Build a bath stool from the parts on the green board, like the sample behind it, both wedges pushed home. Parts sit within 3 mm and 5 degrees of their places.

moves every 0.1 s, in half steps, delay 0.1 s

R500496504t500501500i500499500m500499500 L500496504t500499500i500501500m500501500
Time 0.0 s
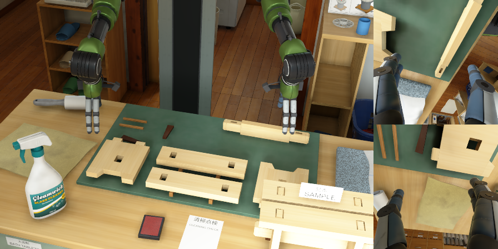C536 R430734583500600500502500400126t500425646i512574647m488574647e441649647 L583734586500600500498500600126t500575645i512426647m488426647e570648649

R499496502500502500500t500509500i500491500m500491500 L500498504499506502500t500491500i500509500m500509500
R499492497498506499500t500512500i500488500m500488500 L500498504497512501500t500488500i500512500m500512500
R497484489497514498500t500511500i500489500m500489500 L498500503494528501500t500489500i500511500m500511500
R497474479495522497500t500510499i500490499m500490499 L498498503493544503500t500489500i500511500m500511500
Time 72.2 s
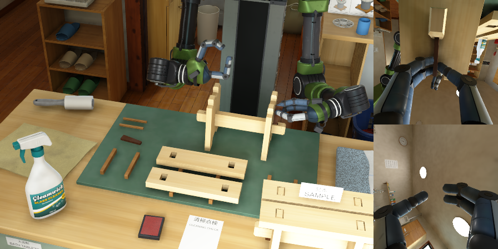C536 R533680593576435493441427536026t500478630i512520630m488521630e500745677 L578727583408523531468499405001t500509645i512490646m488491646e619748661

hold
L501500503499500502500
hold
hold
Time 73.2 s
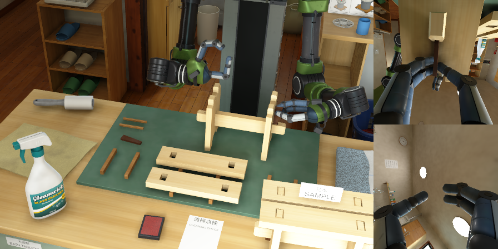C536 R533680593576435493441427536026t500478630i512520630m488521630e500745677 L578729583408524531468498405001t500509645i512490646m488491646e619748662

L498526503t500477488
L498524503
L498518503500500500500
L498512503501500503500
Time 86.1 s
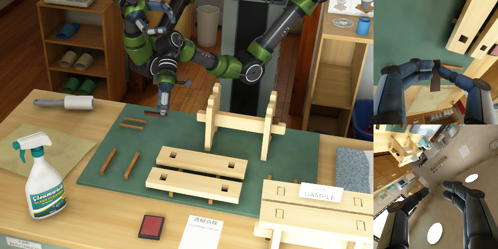C536 R485660594581511442555448565026t500478645i512521646m488521647e468726660 L488732589488592464515465407006t500512628i512488630m488488629e562730658

R517572492494494499500 L621400507458432537500
R541590483501488491500 L619410506460436537500
R563604478507482485500 L614422506465440537500
R583612477514476481500 L606438505470446533500
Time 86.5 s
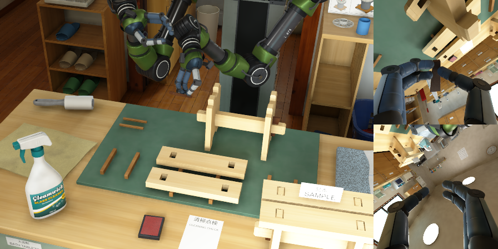C536 R488672593583509445551449569026t500478645i512521646m488521647e477736668 L508715590488578439556454431006t500512628i512488630m488488629e567735662

R595614477518472478500 L597454504475454532500
R594604481522472481500 L582468502481462526500
R587590486521472482500 L567478499487470520500
R568566493517478487500 L547486501491480514500
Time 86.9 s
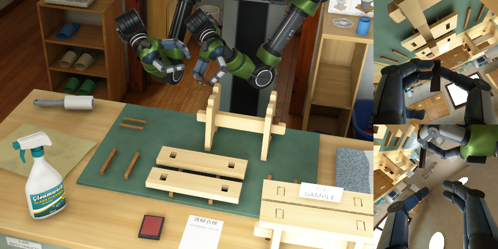C536 R504691589592503460533436570026t500478645i512521646m488521647e489742674 L524708590493567426579459455006t500512628i512489630m488488629e572738663

R550546496513484491500 L532492501494486510500
R529526499508492495500
hold
hold
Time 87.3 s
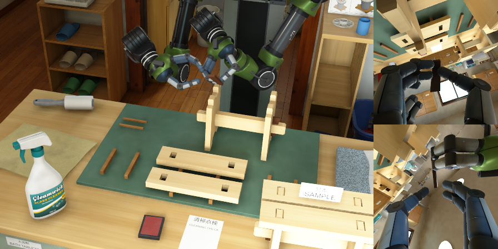C536 R511699589595501469523430568026t500478645i512521646m488521647e492743676 L529706590495564423585462463006t500512628i512489630m488488629e573738664

hold
R510498499497498498500
R518498497492498497500 L503498502
R532500494489496495500
R540498489489498495500
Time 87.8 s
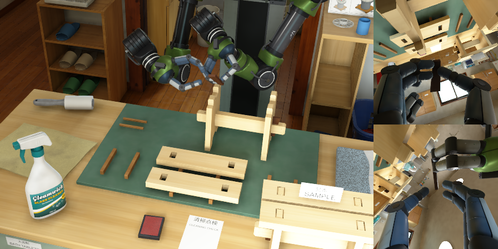C536 R513699588595499470521431569026t500478645i512521646m488521647e493744676 L529706590495564423585462463006t500512628i512489630m488488629e573738664

R542498489490498496500
R540498489
R533498492 Li500512492
R525498494
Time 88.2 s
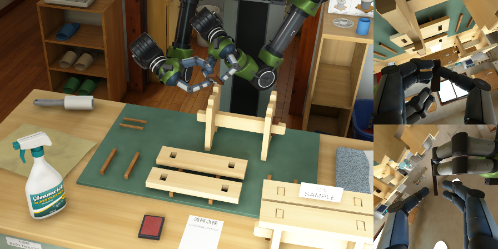C536 R520699586596495471519434573026t500478645i512521646m488521647e495744677 L529706590495564423585462463006t500512628i512489630m488488629e573738664

R515498498
hold
hold
Rt500504500i500497500m500496500
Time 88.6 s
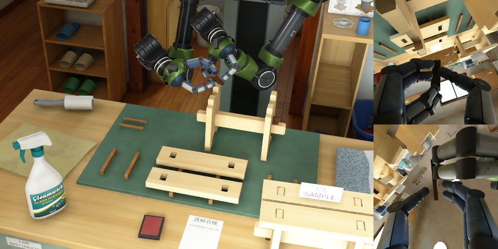C536 R522699586596495471519434573026t500478645i512521646m488521647e496744677 L529706590495564423585462463006t500512628i512489630m488488629e573738664

Rt500505500i500496500m500495500
Rt500505500i500496500m500495500
Rt500505500i500496500m500495500
Rt500505500i500496500m500495500
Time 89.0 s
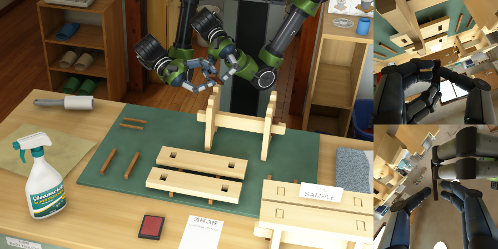C536 R522699586596495471519434573015t500484645i512517646m488516647e496744677 L529706590495564423585462463006t500512628i512489630m488488629e573738664

Rt500505500i500496500m500495500
Rt500505500i500496500m500495500
Rt500505500i500496500m500495500
Rt500500499i500496500m500498500
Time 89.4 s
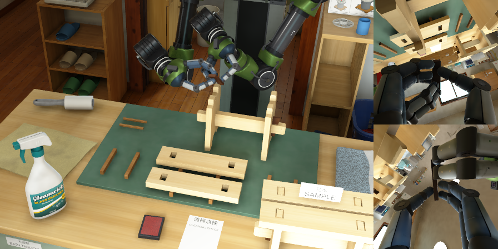C536 R522699586596495471519434573006t500489646i512512646m488511647e496744677 L529706590495564423585462463006t500512628i512489630m488488629e573738664

Rt500499499i500496500m500500499
Rt500506498i500497499m500495498
Rt500517493i500490496m500488495
Rt500526486i500483491m500480491
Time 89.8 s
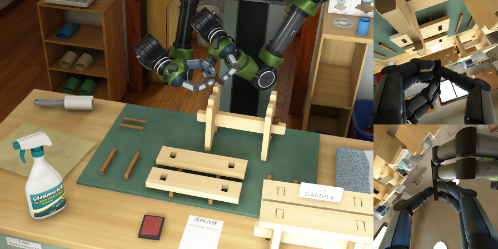C536 R522699586596495471519434573003t500490645i512511647m488510646e496744677 L529706590495564423585462463006t500512629i512489629m488488629e573738664

Rt500527484i500480489m500477489
hold
Lt500484490i500512493m500511495
Ri500480490
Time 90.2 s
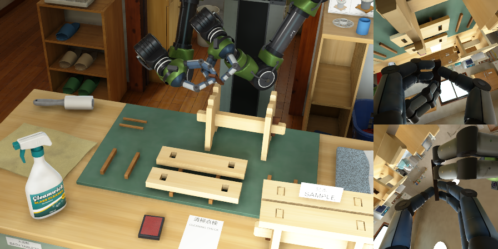C536 R522699585596495471519434573002t500491644i512510646m488509646e496744677 L529706590495564423584462463006t500512629i512489629m488489628e573738664

hold
hold
Lt500492495i500506497m500506498
Lt500500499i500501500m500501500
Lt500502500i500499500m500499500
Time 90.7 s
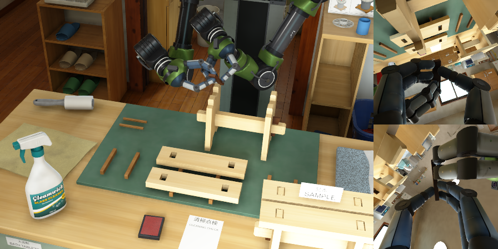C536 R522699585596495471519434573002t500491644i512510646m488509646e496744677 L529706590495564423584462463006t500512629i512489629m488489629e573738664

Lt500503500i500497500m500497500
Lt500504500i500495500m500495500
Lt500508500i500492500m500492500
Rt500525486m500477488 Li500493501m500494501
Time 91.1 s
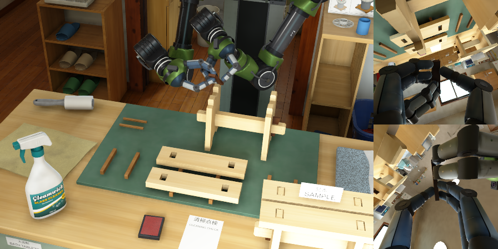C536 R522699586596495471519434573002t500491644i512510646m488509646e496744677 L529706590495564423585462463015t500517629i512485629m488484629e573738664

Lm500495501
Lt500502500i500497501m500498501
hold
L502496504m500499501
L503494507
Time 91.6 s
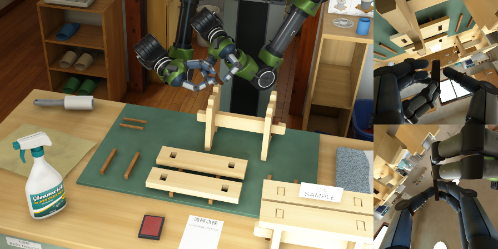C536 R522699586596495471519434573002t500491644i512510646m488509646e496744677 L529706590495564423585462463025t500522629i512480630m488480630e573738664

R502498501 L503488514
R499498502500498500500 L505482522
R494500501498496503500 L505474529
R485502502496492507500 L504468531
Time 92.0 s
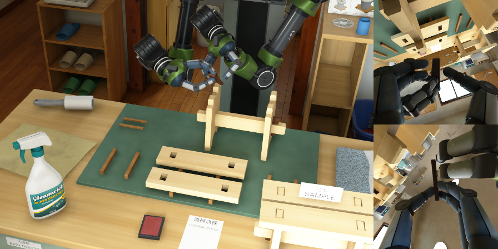C536 R521699585596496472518434573002t500491644i512510646m488509646e496744677 L529704593495564423584462463025t500522629i512480630m488479630e572738664

R472506506493490512500 L505468527
R462512512489486517500 L503468518
R459520519486486522500 L504470512
R466528524482486524500 L503472507
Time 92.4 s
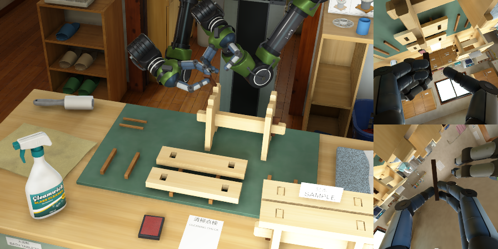C536 R516701587598503479519440578002t500491644i512510646m488509646e492743674 L529698596495564423584462463025t500522629i512480630m488479630e569736665

R480538528479488522500 L502476504
R495550530476488520500 L503480502
R508560529475490517500t500524487i500479489 L503484502
R516566527476492516500 L503486502
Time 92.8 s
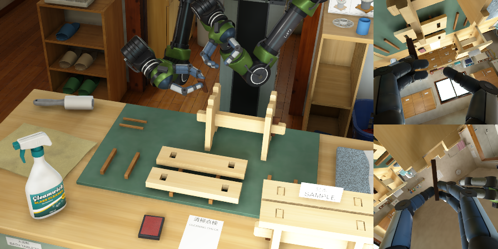C536 R513709592598512484519454586002t500491644i512510646m488509646e493744678 L529695597495564423584462463025t500522629i512480630m488479630e566735664

R521566523478492512500 L502488501
R522560518479494511500 L502490501
R518550513483494508500
R514538511487496506500 L503494502
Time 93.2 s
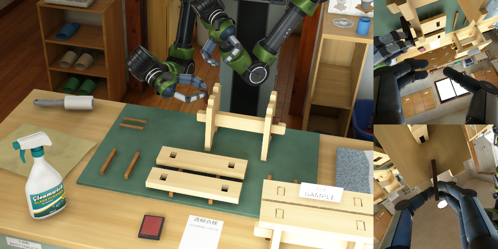C536 R516720595598517487518466592002t500491644i512510646m488509646e497747686 L529693597495564423585462463025t500522629i512480630m488479630e565734664

R509524508
R507512504
R503504502499500502500
R503500502
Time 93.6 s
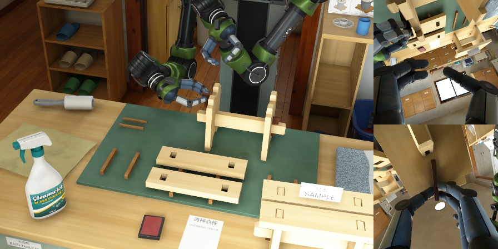C536 R517723596598517487518469593002t500491644i512510646m488509646e499748688 L529693597495564423585462463025t500522629i512480630m488479630e565734664

Rm500476487
hold
R503500502
R504504500500498500500
R504510500
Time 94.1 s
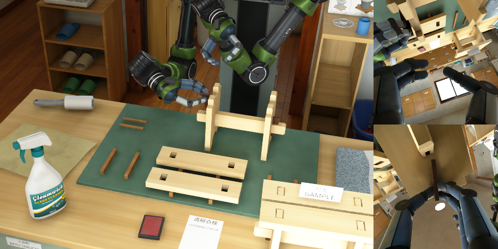C536 R517723596598518487518469594002t500491645i512510646m488509646e499748689 L529693597495564423585462463025t500522629i512480630m488479630e565734664

R506514499498496499500
R506518499
R504514498497498501500
R502510497
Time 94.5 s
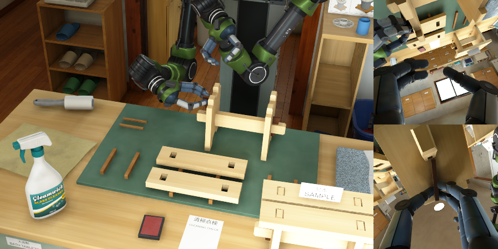C536 R517726595598517489516470594002t500491645i512510646m488509646e499748689 L529693597495564423585462463025t500522629i512480630m488479630e565734664

R500504496497500501500
R500502496494500501500
R502500504485500505500
R504498512474500507500
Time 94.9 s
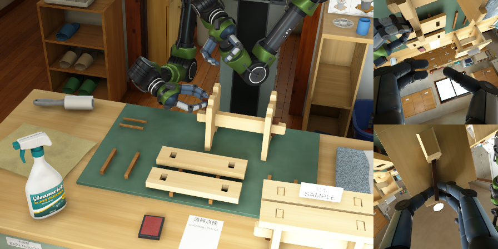C536 R517727595598518489516473595002t500491645i512510646m488509646e499748689 L529693597495564423585462463025t500522629i512480630m488479630e565734664

R507496519465500511500
R508498521462500512500
R507500519469500509500
R507504516475500506500t500523488
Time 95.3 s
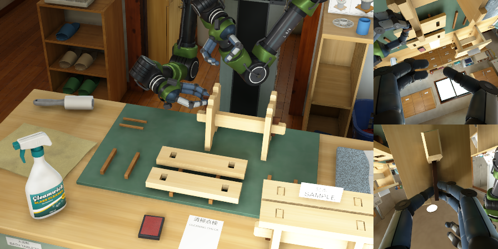C536 R518727598597521485517494598002t500491645i512510646m488509646e501749695 L529693597495564423585462463025t500522629i512480630m488479630e565734664

R505506510
R505506508492500502500
hold
R502500504497500501500
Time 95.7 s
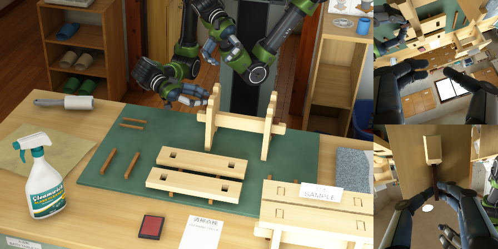C536 R518728599596521483517501599002t500491645i512510646m488509646e503750697 L529693597495564423585462463025t500522629i512480630m488479630e565734664

hold
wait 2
R503504502501500503500
R504510500500500504500
R506520501500500507500
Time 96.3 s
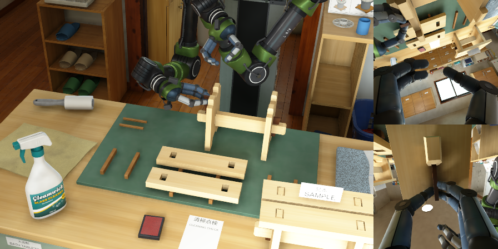C536 R518728599596522483517501599002t500491645i512510646m488509646e503750697 L529693597495564423585462463025t500522629i512480630m488479630e565734664

R506526501500500507500
R506526501
R504524500
R504518500498500499500
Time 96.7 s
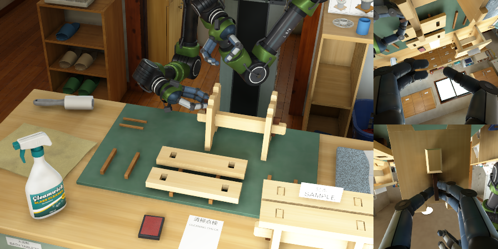C536 R519733599595525483517502599002t500491645i512510646m488509646e503750699 L529693597495564423585462463025t500522629i512480630m488479630e565734664

R502512501
R502506501497500498500
R502500501498500499500
hold
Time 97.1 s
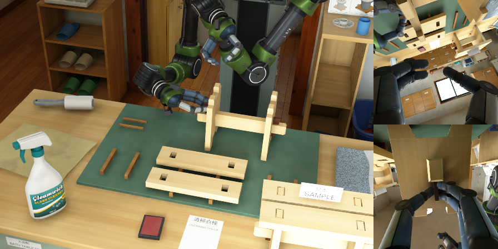C536 R519735599596524483517503599002t500491645i512510646m488509646e504750699 L529693597495564423585462463025t500522629i512480630m488479630e565734664

Ri500478488m500476487
hold
hold
Rt500512495i500489495m500487494
Rt500501500i500500501m500499500
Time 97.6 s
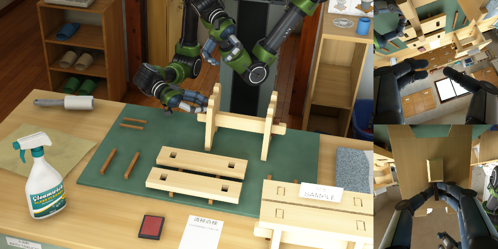C536 R519735599596523483517503599002t500490645i512510646m488509646e504750699 L529693597495564423585462463025t500522629i512480630m488479630e565734664

Rt500499500i500502500m500501500
Rt500498500i500503500m500503500
Rt500497499i500503499m500503499
Rt500497499i500503499m500503499
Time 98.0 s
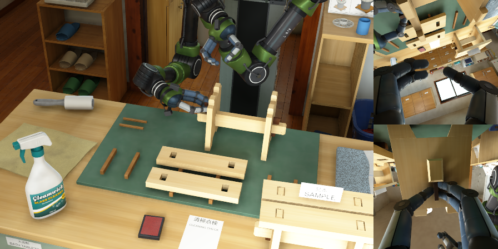C536 R519735599596523483517503599008t500488645i512513646m488512646e504750699 L529693597495564423585462463025t500522629i512480630m488479630e565734664

Rt500497500i500502500m500503500
Rt500497500
R498498503m500502501
R488496504i500501500
R474492507
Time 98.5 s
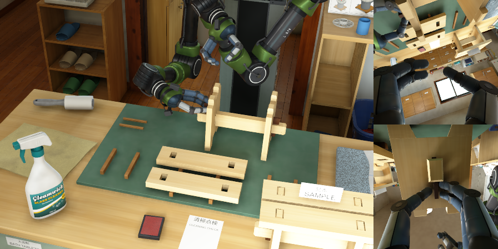C536 R519735599596523483517503599014t500484645i512515646m488515647e504750699 L529693597495564423585462463025t500522629i512480630m488479630e565734664

R459488509t500499501m500501500
R453488511
R459488509
R472492506
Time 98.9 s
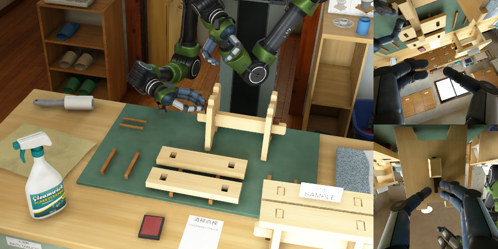C536 R512733600596523483517503599016t500483646i512516646m488516647e502750697 L529693597495564423585462463025t500522629i512480630m488479630e565734664

R488494504
hold
hold
hold
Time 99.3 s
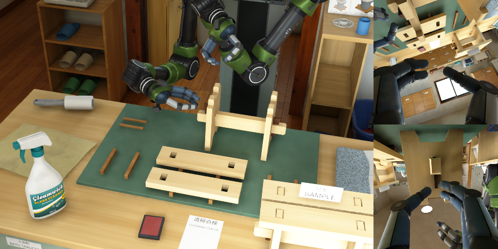C536 R509733601596523483517503599016t500483646i512516646m488516647e501749697 L529693597495564423585462463025t500522629i512480630m488479630e565734664

R502494501 L502496501
R502484501e499484497 L502484501e501484498
R502466501e499466497 L502466501e501466498
R503448502e499450497 L503448502e498450499
R503434502e496446495 L503434502e493442496
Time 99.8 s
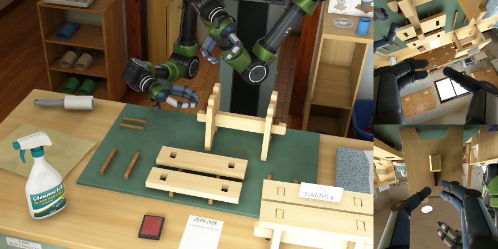C536 R509729601596523483517503599016t500483646i512516646m488516647e501745696 L529690597495564423585462463025t500522629i512480630m488479630e565729663

R503436502e498446496 L503436502e495442497
R502440501e498446496 L503440502e497444498
R502446501e499446497 L503446502e501446498
R503446502e499446497 L503446502e501446498
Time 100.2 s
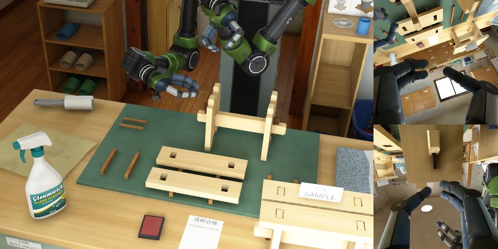C536 R509719601596524483517503599016t500483646i512516646m488516647e501736696 L529679597495564423585462463025t500522629i512480630m488479630e564720663

R503446502e498446499 L503446502e501446498
R503450502e500446500 L503450502e504450500
R503462502e502452501 L503464502e509458501
hold
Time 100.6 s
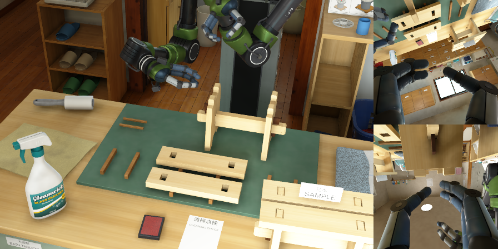C536 R509710601596524483517503599016t500483646i512516646m488516647e501727696 L529671597495564423585462463025t500522629i512480630m488479630e564711663

hold
hold
R502498501 L502496501
hold
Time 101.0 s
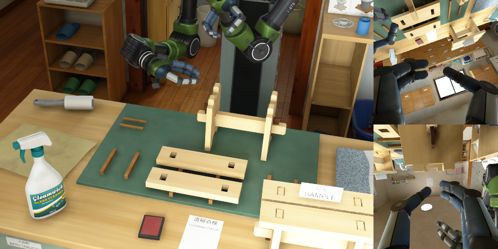C536 R509709601596523483517503599016t500483646i512516646m488516647e501725697 L529669597495564423585462463025t500522629i512480630m488479630e565710664

hold
R501502494501500506500t500499500i500502501m500502500 L513508494503504507500t500499500i500501500m500502500
R500508486503500511500t500490500i500510501m500510500 L526522485508510514500m500501500
R499520468506500520500t500482500i500518500m500518500 L550544470515520526500t500494497i500504498m500504498
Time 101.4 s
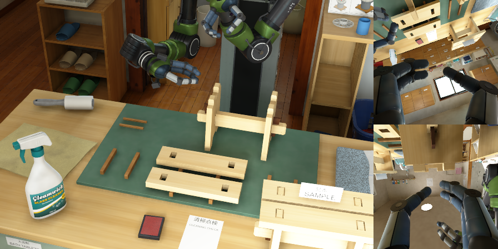C536 R509709600595525483517503599018t500482646i512517647m488517647e500725696 L530670596493564424585463461024t500521629i512480630m488480630e567711663

R495530452508500529500t500476500i500524500m500524500 L573562459522528537500t500498500i500501500m500501500
R493542432512500541500t500473500i500527500m500527500 L597576450525536546500t500495498i500504499m500504499
R490550418514502549500i500521500m500520500 L613584448527540550500t500500501i500500501m500500501
R490552411516502553500 L620586455527540550500t500501501i500500501
